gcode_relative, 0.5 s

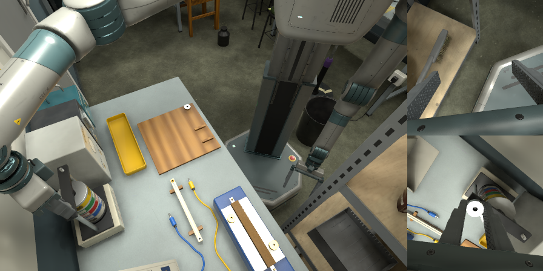R 745 -529 1127, 0 0 -100, -35 -94 0, 29. L 239 188 459, 46 -12 -88, -22 -97 1, 128. Base. Camera 827 -157 1667, -55 -16 -82, -26 97 -2

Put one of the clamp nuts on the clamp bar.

T1 G91 G1 X0.1 Y0.0 Z-12.0 A0.0 B0.0 C0.0 S17.1
